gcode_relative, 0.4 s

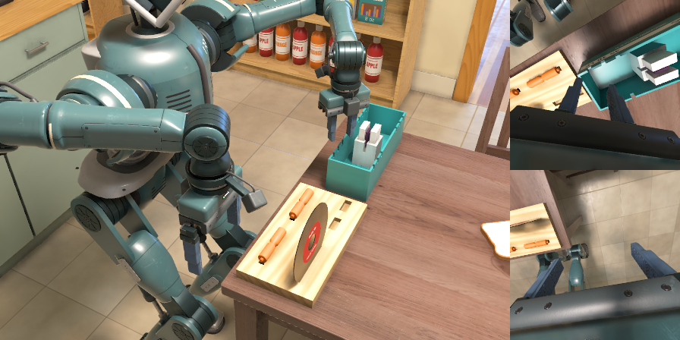R 388 -357 298, 0 0 -100, 0 -100 0, 110. L 405 205 162, 1 0 -100, 66 75 1, 40. Base. Camera 728 -871 929, -36 69 -62, 89 46 -1

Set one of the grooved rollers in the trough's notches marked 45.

T2 G91 G1 X-22.2 Y-92.3 Z-46.4 A0.1 B-0.1 C-32.1 S39.6
